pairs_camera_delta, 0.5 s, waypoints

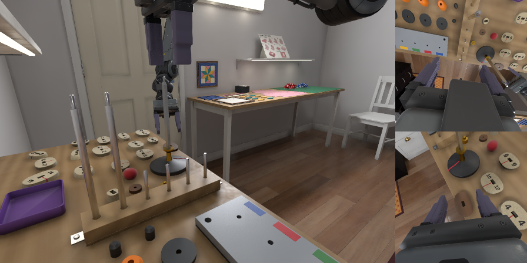R -108 -10 760, 19 86 -47, -97 10 -21, 66. L -53 -131 362, 2 95 31, -55 -25 80, 94. Base. Camera 297, -2 -95 -31

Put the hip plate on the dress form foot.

R: position x=+4 y=+10 z=-1 rotation rx=-9.6 ry=-8.5 rz=-4.9 | L: position x=+0 y=+0 z=+0
